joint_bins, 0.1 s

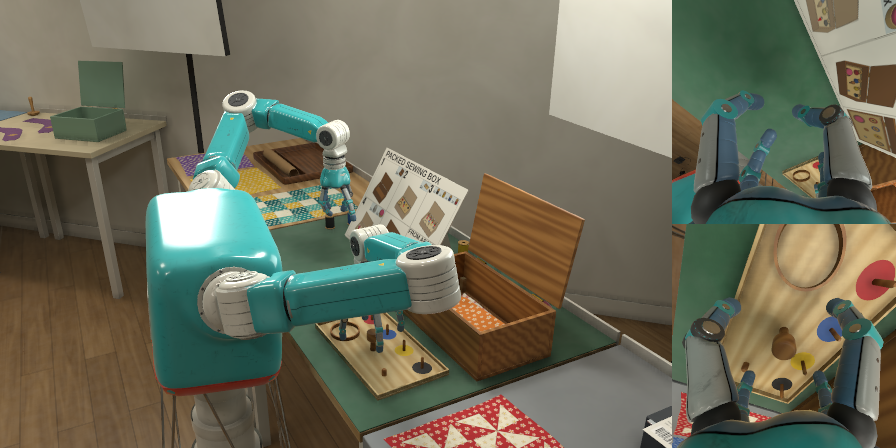R joints 99 49 -84 127 -84 77 -79, 338 -115 54, 0 0 -100, 100 -8 0, 114, tips 0 -64 123, 64 0 123, 0 64 123, -63 0 123. L joints 125 88 -110 120 -66 80 69, 388 328 162, 1 0 -100, 94 35 1, 29, tips 0 21 123, 37 0 123, 0 -21 123, -75 0 122. Torso joints 329. Base. Camera -36 -1225 825, 24 88 -40, 96 -28 -3

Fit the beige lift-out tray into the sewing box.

128 127 128 128 127 128 129 219 128 129 128 127 128 128 128 127 128 129 128 128 128 128 128 128 128 128 128 61 128 128 128 128 128 128 128 128 128 128 128 128 128 128 128 128
